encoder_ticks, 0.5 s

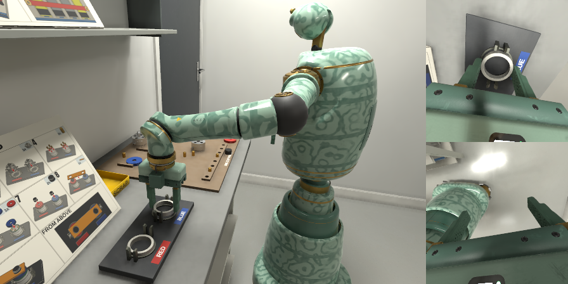R joints -7 12 6 135 122 163 96, 286 -295 767, 0 0 -100, 28 -96 0, 110. L joints 94 102 -97 88 119 -93 -62, 305 652 894, -1 0 -100, -97 -25 1, 57. Torso joints 287. Base. Camera -87 1119 1331, 43 -81 -39, -88 -48 3
1963,2189,2113,3582,3430,3904,3137,110,3115,3211,942,3049,3406,991,1342,57,287,0,0,2048

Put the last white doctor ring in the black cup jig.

1963,2188,2113,3582,3431,3904,3137,110,3110,3204,930,3043,3399,1013,1333,47,287,0,0,2048
